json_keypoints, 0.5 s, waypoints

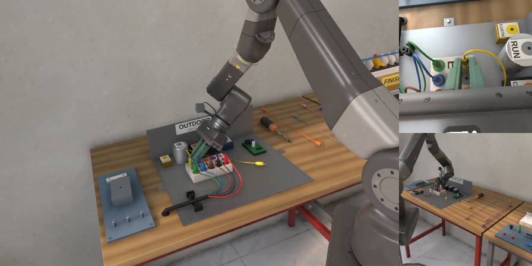R 586 -196 828, 48 53 -70, 74 -68 0, 11. Base. Camera 168 496 1333, 43 -78 -46, -89 -44 -10
{"arm": {"points": [528.4, -259.3, 912.4, 574.5, -185.8, 828.2, 597.1, -206.4, 828.1]}, "base": [0.0, 0.0, 0.000]}

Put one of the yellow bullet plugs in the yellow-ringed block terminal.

{"arm": {"points": [529.3, -258.9, 914.0, 568.9, -181.4, 828.3, 602.4, -212.2, 828.0]}}
